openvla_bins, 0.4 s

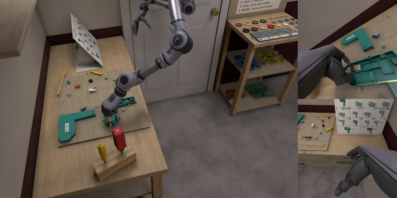R -44 -493 1706, 36 91 21, -91 28 31, 96, tips 15 -12 123, 26 105 124, 5 106 125, -16 106 122, -40 102 103. L -205 79 1275, -1 74 67, 85 -35 40, 16, tips 15 -25 124, 22 -68 126, 5 -44 74, -11 -40 66, -27 -38 59. Base. Camera 1846, -4 -73 -68

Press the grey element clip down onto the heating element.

128 128 128 128 128 128 255 128 128 128 128 128 128 128 128 128 128 128 128 128 128 128 138 128 132 128 128 128 43 128 128 128 128 128 128 128 128 128 128 128 128 128 128 128 128 128 128
